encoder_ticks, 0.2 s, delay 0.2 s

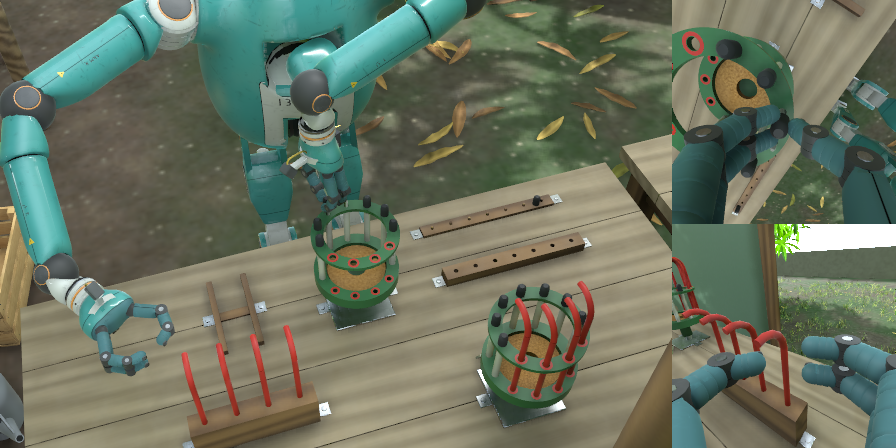R joints 69 79 -86 71 46 39 136, 657 -388 228, 81 58 -10, 59 -81 0, 26, tips 0 -22 130, 12 21 130, -12 21 130. L joints 125 30 -96 89 112 -74 104, 439 -50 245, 6 2 -100, -91 -42 -6, 6, tips 0 11 145, 12 -11 147, -12 -12 146. Torso joints 467. Base. Camera 1363 -259 1273, -63 16 -76, 28 96 -4
2837,2948,1070,2856,2576,2492,3591,26,0,-22,130,12,21,130,-12,21,130,3467,2390,953,3065,3324,1209,3232,6,0,11,145,12,-11,147,-12,-12,146,467,0,0,2048

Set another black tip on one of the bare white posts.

2838,2948,1070,2856,2576,2492,3591,26,0,-22,130,12,21,130,-12,21,130,3465,2390,950,3069,3315,1215,3231,0,0,9,145,12,-9,146,-12,-11,145,467,0,0,2048
